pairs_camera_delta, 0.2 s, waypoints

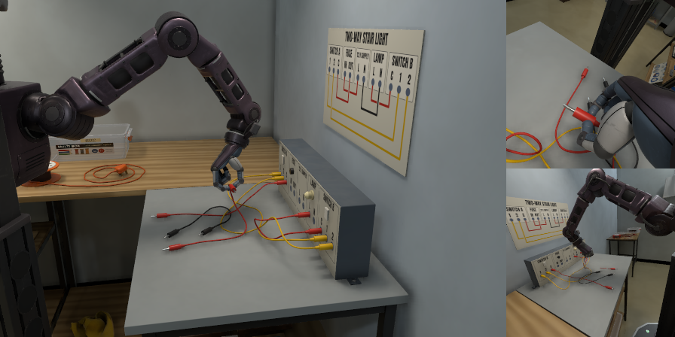R -54 55 1060, 30 95 6, -93 30 -22, 2, tips 15 28 90, 16 47 92, 6 38 53, -9 35 47, -18 35 43. Base. Camera 1309, 0 -95 -32

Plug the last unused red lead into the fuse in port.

position x=+19 y=-9 z=+27 rotation rx=+1.5 ry=-14.8 rz=-6.8 grip=-2 thumb thumb_x=+2 thumb_y=+16 thumb_z=-9 index index_x=+3 index_y=-16 index_z=-10 middle middle_x=+0 middle_y=+0 middle_z=+0 ring ring_x=+0 ring_y=+0 ring_z=+0 little little_x=+0 little_y=+0 little_z=+0 | base forward=+0 left=+0 turn_left=+0.0
